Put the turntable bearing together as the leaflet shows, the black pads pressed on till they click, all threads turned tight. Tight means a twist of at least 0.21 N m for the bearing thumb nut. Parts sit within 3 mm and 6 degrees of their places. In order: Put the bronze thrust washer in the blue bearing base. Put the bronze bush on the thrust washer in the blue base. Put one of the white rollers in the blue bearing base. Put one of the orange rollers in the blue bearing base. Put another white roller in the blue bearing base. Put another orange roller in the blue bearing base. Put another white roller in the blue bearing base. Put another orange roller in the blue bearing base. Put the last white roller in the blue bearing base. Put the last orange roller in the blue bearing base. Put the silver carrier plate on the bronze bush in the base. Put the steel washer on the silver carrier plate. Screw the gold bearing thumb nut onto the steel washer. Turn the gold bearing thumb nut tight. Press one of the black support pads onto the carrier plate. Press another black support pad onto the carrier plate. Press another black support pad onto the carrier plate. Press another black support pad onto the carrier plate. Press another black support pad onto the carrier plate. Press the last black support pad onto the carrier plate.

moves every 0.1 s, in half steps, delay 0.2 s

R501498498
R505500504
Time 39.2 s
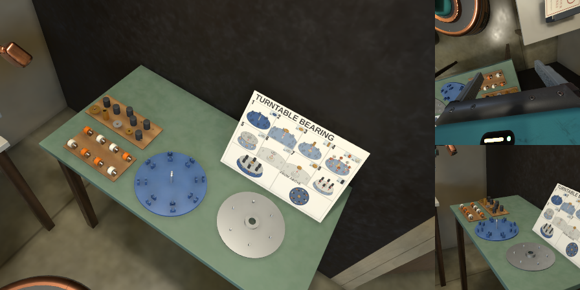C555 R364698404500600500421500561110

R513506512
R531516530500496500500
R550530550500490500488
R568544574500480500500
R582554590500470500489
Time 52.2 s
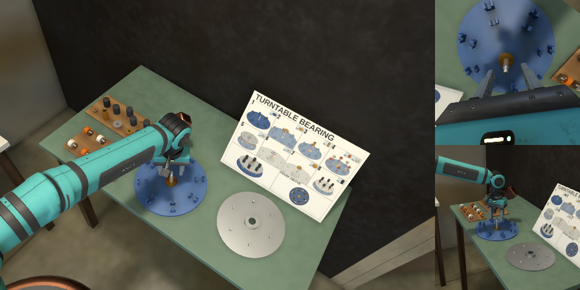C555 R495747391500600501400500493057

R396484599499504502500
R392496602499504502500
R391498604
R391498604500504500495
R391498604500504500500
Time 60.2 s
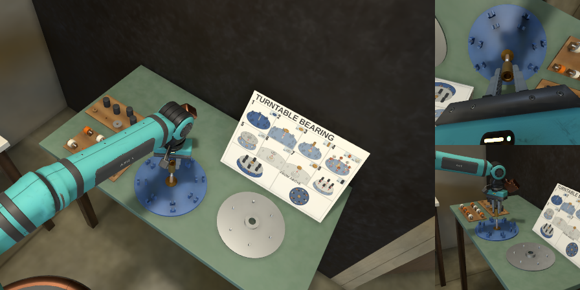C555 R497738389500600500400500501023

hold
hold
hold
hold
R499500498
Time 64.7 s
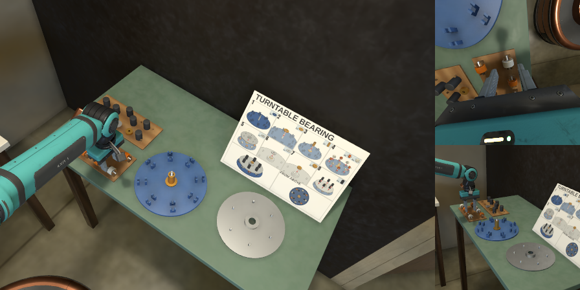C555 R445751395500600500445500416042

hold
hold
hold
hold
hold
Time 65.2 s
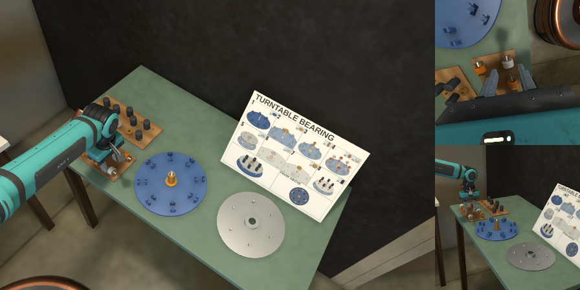C555 R445751395500600500445500416042

hold
R501504498
R501512496
R499526496
R499536496
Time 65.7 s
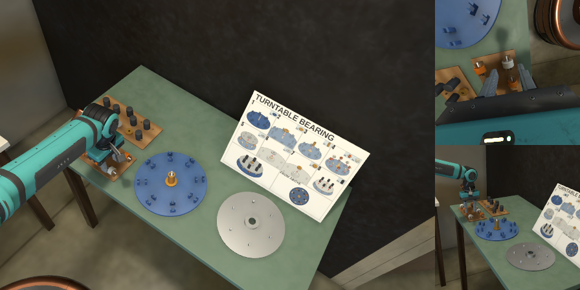C555 R445752395500600500445500416042

R499540498
R501536498
R501528498
R501520498
R499510498
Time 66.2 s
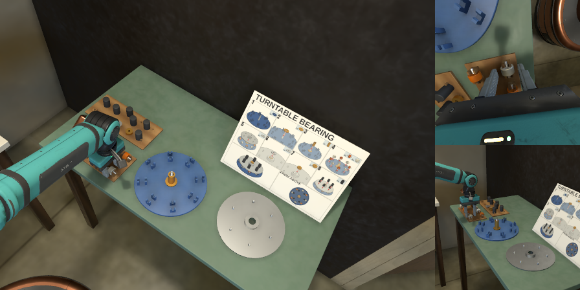C555 R445760395500600500445500416042

hold
hold
R500498500500500500460
R500498500500500500460
R501498498500500500465
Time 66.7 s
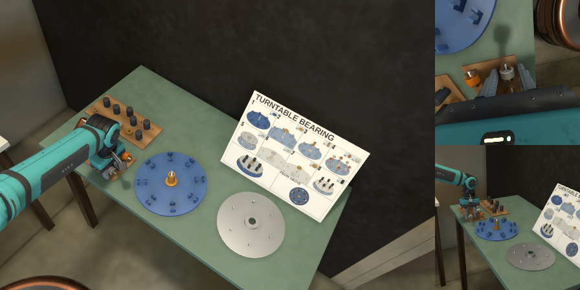C555 R445762395500600500445500416042

hold
hold
hold
hold
hold
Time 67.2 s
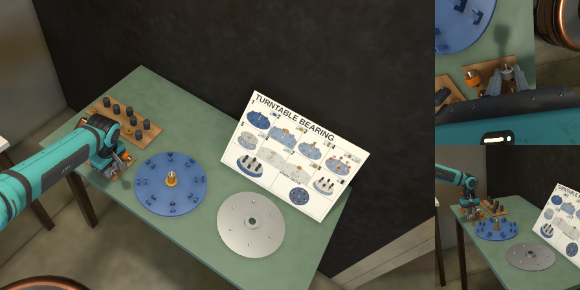C555 R445762395500600500445500416027

hold
hold
R501484498
R501468498
R501438498
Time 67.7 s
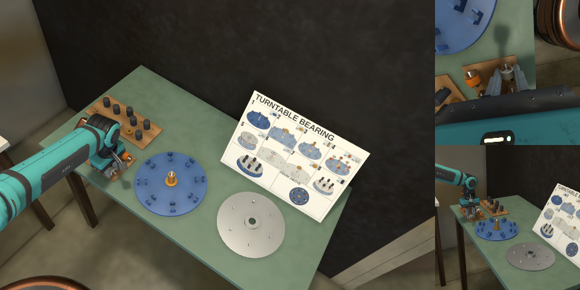C555 R445762395500600500445500416027

R504414499500502500500
R526392505500504500500
R554390516500506500500
R592418529500508500500
R619460536500508500500
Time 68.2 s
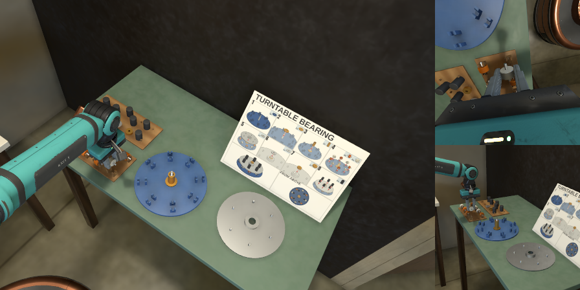C555 R447748395500600500445500417027

R632506540500510500500
R624538538500508500500
R588568527501506498500
R548584514501504498500
R516576503
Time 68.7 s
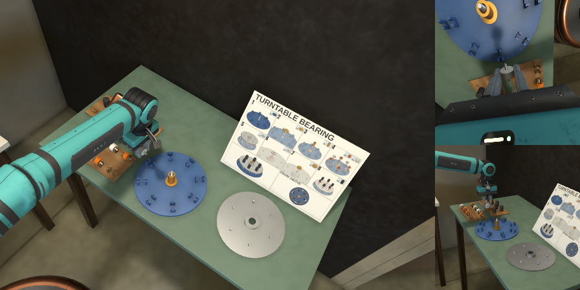C555 R471740403499600500439500421027

R504554499
R501526498
hold
hold
hold
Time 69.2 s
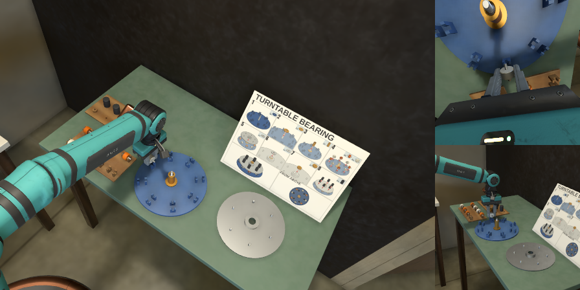C555 R478755405500600500438500422027

hold
hold
hold
hold
hold
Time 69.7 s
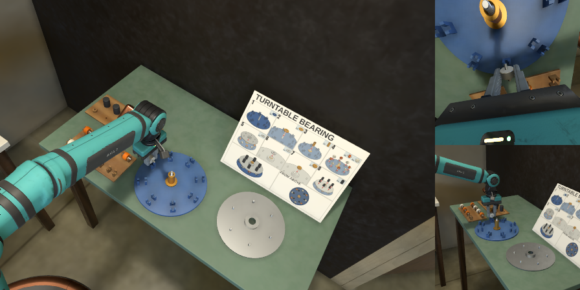C555 R478755405500600500438500422027

R498500499
R496504501
R496508501
R496510499
R498510499
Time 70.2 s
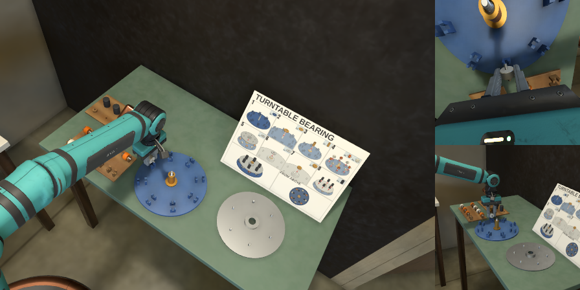C555 R477756405500600500438500422027

R499510498
R501510498
R501510498
R500510500
R498510499
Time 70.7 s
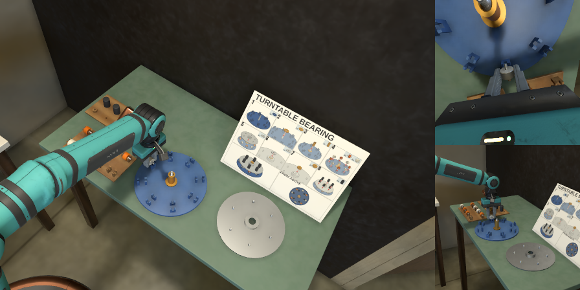C555 R477759405500600500438500422027

R498512499
R499512498
R499510498
hold
hold
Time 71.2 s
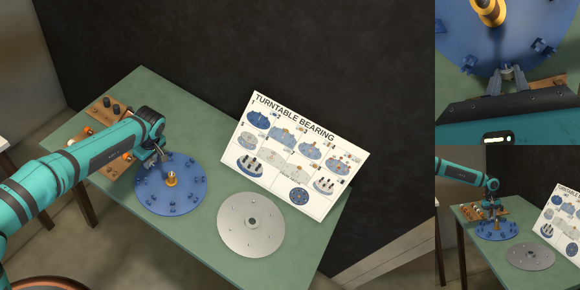C555 R477762405500600500438500422027

R500500500500500500516
hold
hold
R499496498
hold
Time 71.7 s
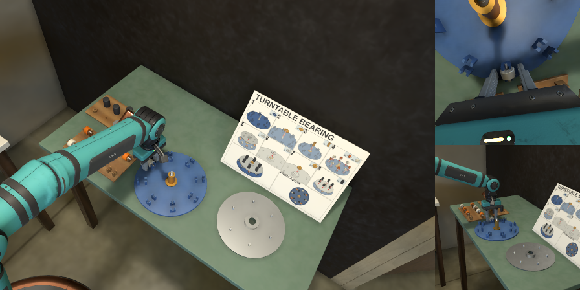C555 R477762405500600500438500422043

hold
hold
R501488498
R501472498
R499444498
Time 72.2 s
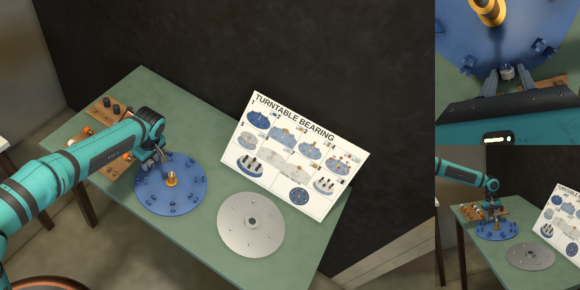C555 R477762405500600500438500422043

R496418499500498500500
R478396504500494500500
R454392510500492500500
R415426519500490500500
R393474525500488500500
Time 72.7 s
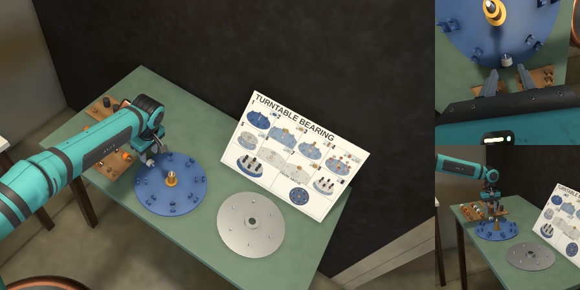C555 R475747405500600500440500420043

R402528522
R433556514499494502500
R467560507
R487546502
R496522499
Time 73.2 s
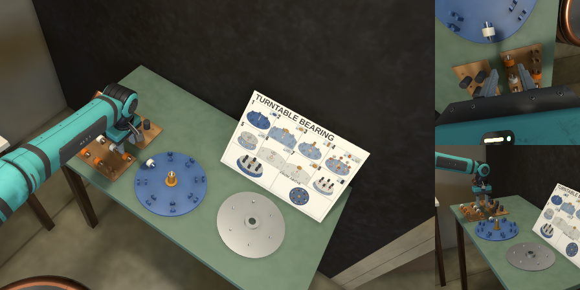C555 R456747410500600500445500417043

hold
hold
R499498498
hold
hold
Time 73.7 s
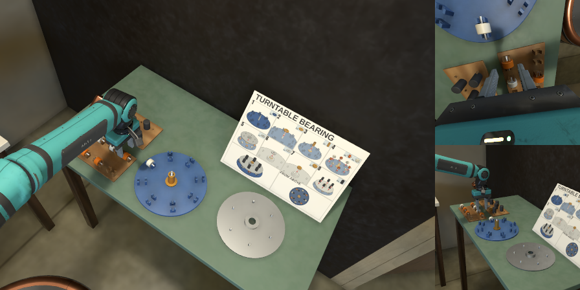C555 R455751410500600500445500416043

hold
hold
hold
hold
R501504498
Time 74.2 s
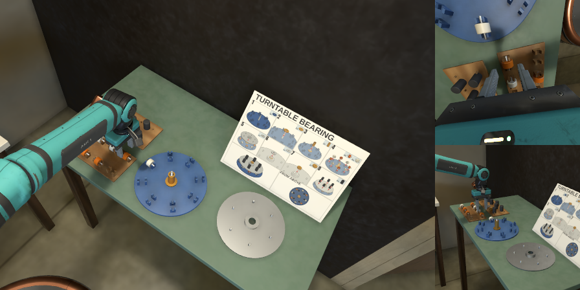C555 R455751410499600500445500416043

R501512498
R501524498
R499534498
R499538498
R499536498
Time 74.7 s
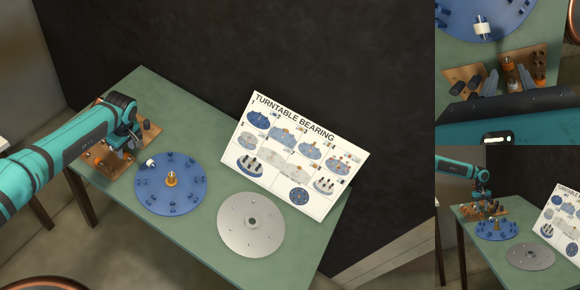C555 R456754410500600500445500416043

R501528498
R501520498
R501510498
hold
hold
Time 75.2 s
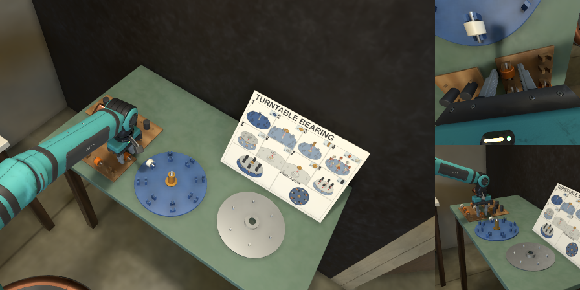C555 R455761410500600500445500416043

R499498498501500498460
R499498498500500500460
R499496498500500500461
R501496498
hold
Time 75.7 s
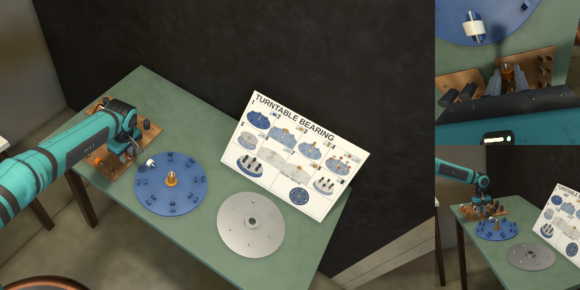C555 R455762410500600500445500416027

hold
R501488498
R501474498
R501448498
R502424499500506500500
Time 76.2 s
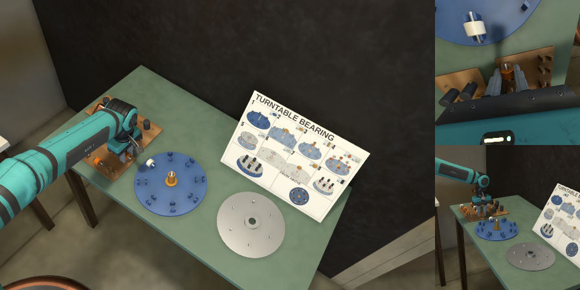C555 R455761410500600500445500416027

R515400500500522500500
R533390501500542500500
R571410506500558500500
R605442510500566500500
R630476512500568500500
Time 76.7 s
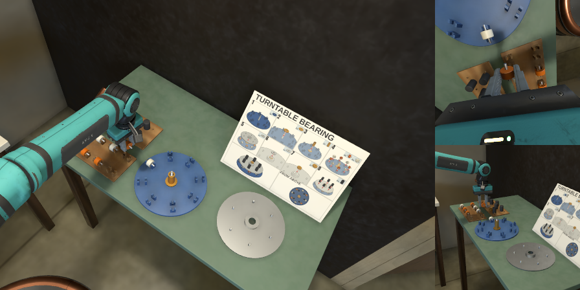C555 R459742411500600500432500427027

R636496512501568498500
R626524509499568498500
R610552509499564498500
R571576506499546498500
R537582502501526498500
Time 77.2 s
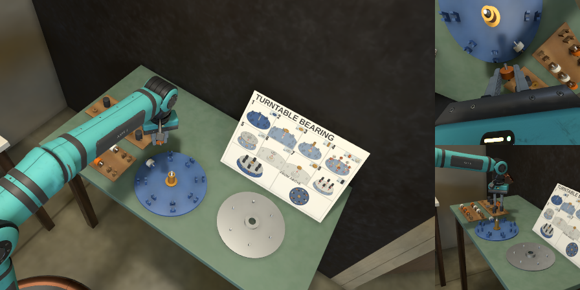C555 R487739414499600500404499472027

R509566498
R501544498
R499522498
hold
hold
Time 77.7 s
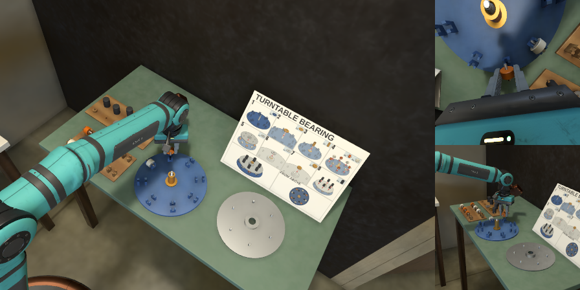C555 R494754414500600500401500488027

hold
hold
hold
hold
hold
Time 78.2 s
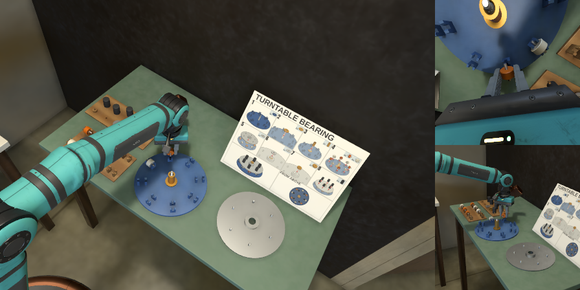C555 R494755414500600500401500488027

hold
R500500500
R500504500500502500500
R500508500
R498510499
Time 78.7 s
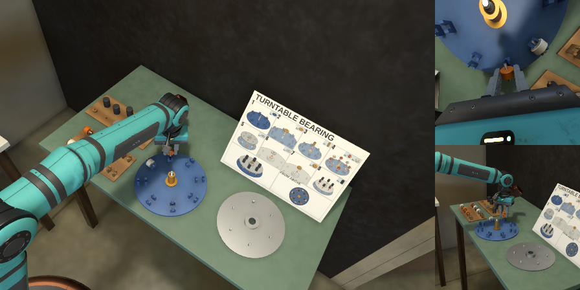C555 R494755414500600500401500488027

R498510499
R498510499
R499510498
R499510498
R499510498
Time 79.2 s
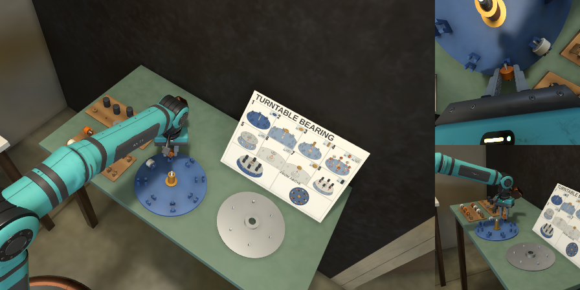C555 R494758414500600500401500489027

R501510498
R500510500
R500510500
R498506499
R499502498
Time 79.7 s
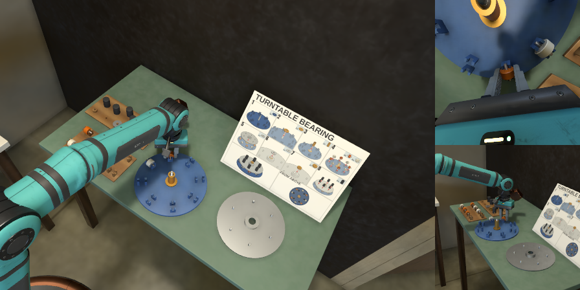C555 R494761414500600500401500489027

hold
hold
hold
R498498499500500500516
hold
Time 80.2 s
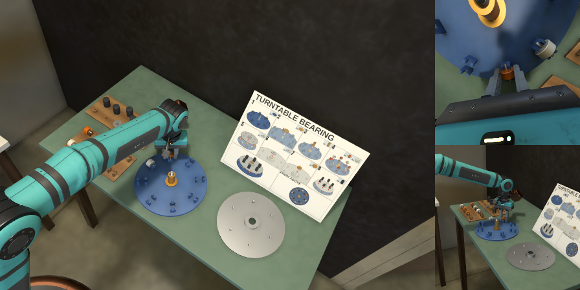C555 R494762414500600500401500489027

hold
hold
R501496498
hold
hold
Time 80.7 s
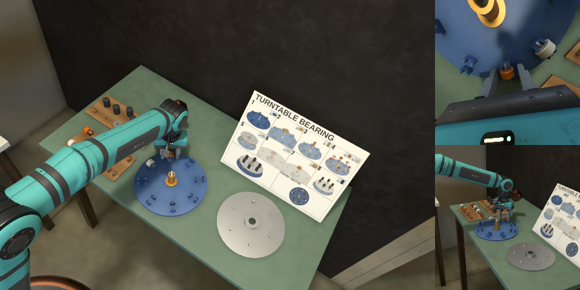C555 R494762414500600500401500489043

hold
R499486498
R499470498
R499442498500498500500
R494418498500494500500
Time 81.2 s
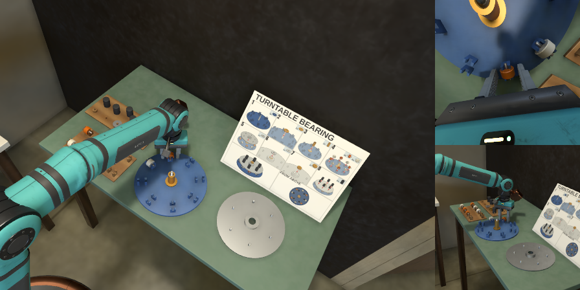C555 R494761414500600500401500489043

R471398500500476500500
R441394504500456500500
R402422507500440500500
R374458510500436500500
R357488511500434500500
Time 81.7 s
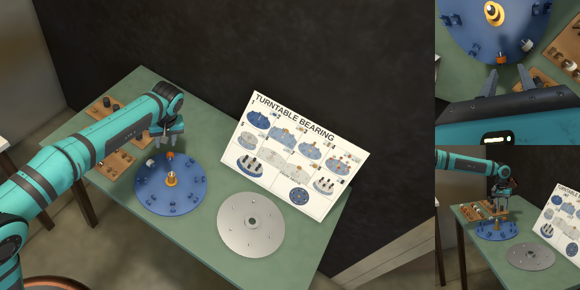C555 R487741415500600500404500471043

R351498511500434500500
R351506511499434502500
R359516511499438502500
R390540508499452502500
R426560504501470502500
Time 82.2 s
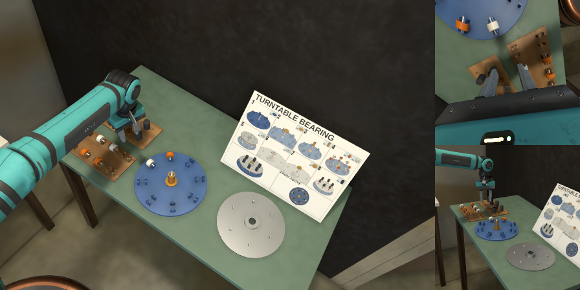C555 R455739418501600500432500427043

R462562502
R485548500
R496524499
hold
R499498496500500500500
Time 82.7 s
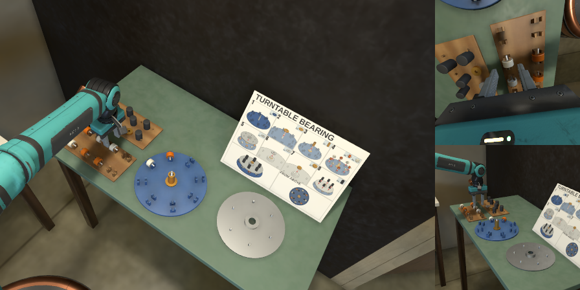C555 R442751419500600500446500416043

hold
R501498498
hold
hold
hold
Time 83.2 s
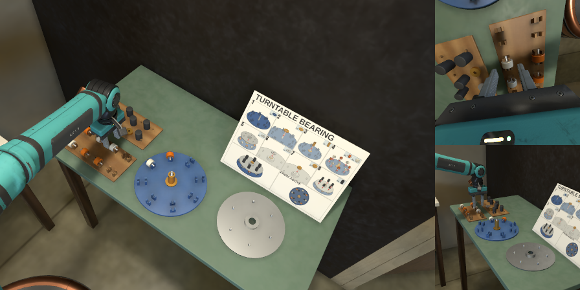C555 R442751419500600500446500416043

R501498498
hold
hold
hold
hold
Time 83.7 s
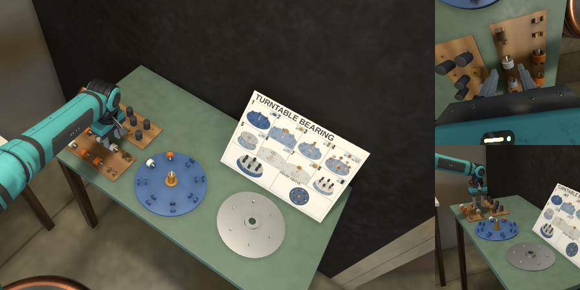C555 R443751419500600500446500416043

hold
hold
hold
R499496498
hold
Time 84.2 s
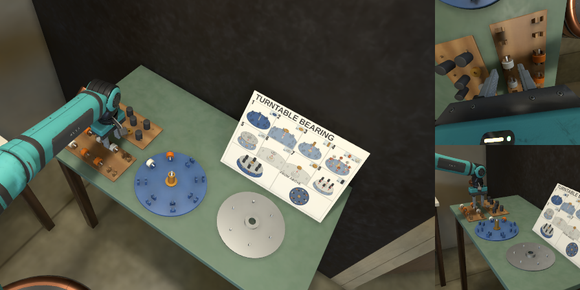C555 R443751419500600500446500416043

hold
R499502496
R499510496
R499524496500502500500
R499536496
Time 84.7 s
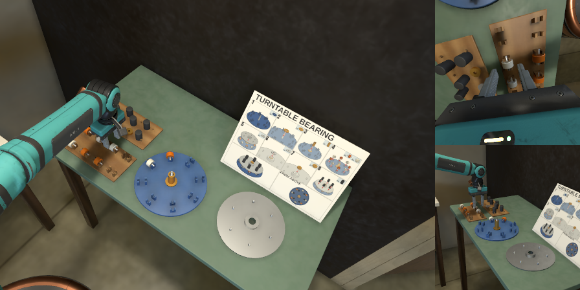C555 R442752419500600500446500416043

R499540496
R501534498
R501524498
R501518498
hold
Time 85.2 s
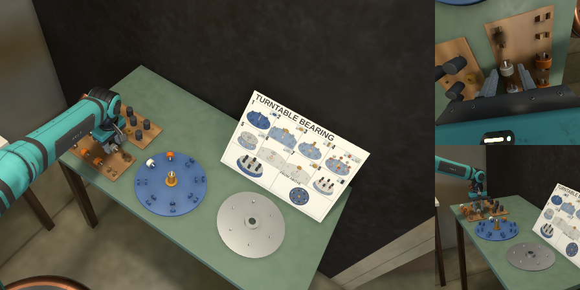C555 R442760419500600500445500416043

R501502498
hold
R501498498500500500460
R499498498500500500460
R499498498500500500460
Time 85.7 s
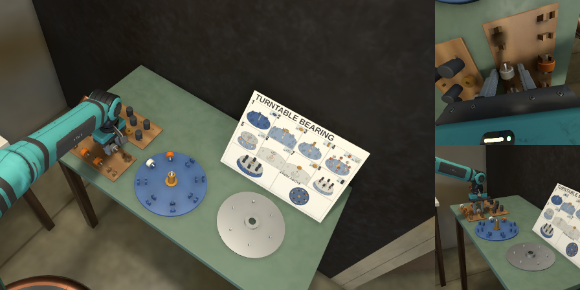C555 R442762419500600500445500416043

R499496498502500501490
R501496498502500501490
R501496498500500500490
hold
hold
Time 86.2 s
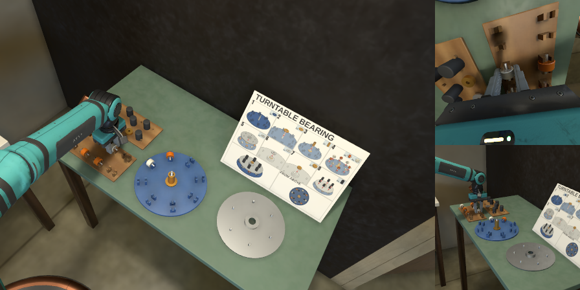C555 R442762419500600500445500416027

hold
hold
R499486498
R499470498
R501440498
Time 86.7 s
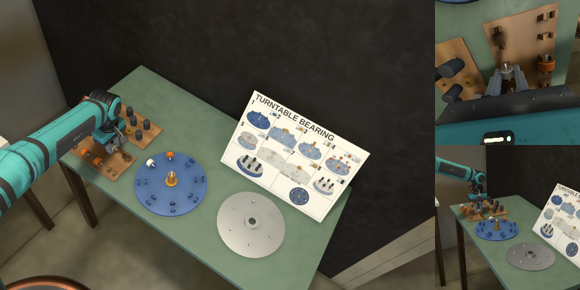C555 R442762419500600500445500416027

R504414495
R521394483500502500500
R544390469
R579416450500504500500
R606452435500504500500
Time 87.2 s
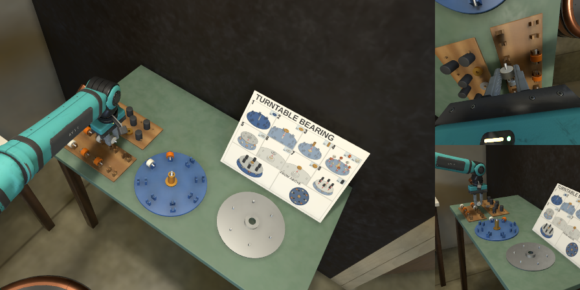C555 R444745417500600500445500417027

R624484425500504500500
R629496421498504499500
R630498419499504498500
R630498419499504498500
R629500421499504498500
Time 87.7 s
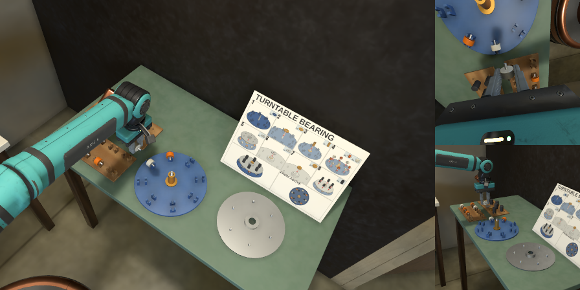C555 R469737403499600500442500418027

R629500421499504498500
R629500421499504498500
R627502420499504498500
R622520425
R609544433498504499500
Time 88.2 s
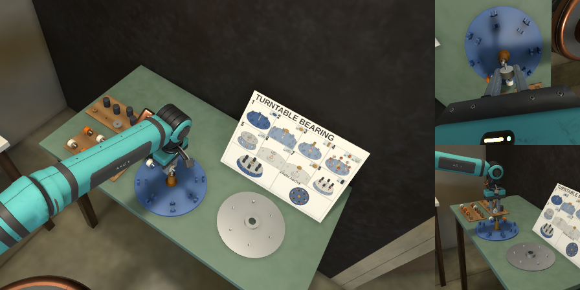C555 R498737385500600501440500420027

R575570455
R540586476
R511574491
R501552496501500498500
R498524499
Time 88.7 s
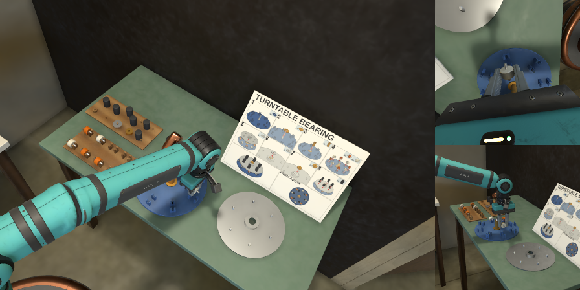C555 R516750374499600500438499421027

hold
hold
R498498499
hold
hold
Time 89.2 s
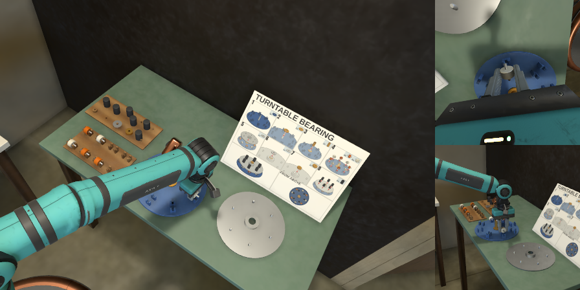C555 R517755374500600500438500421027

hold
hold
R496498501
hold
hold
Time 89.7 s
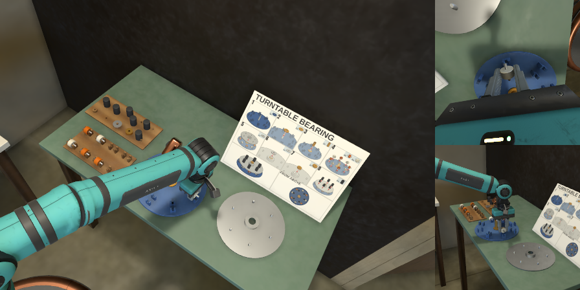C555 R517755374500600500438500421027

hold
hold
hold
hold
hold
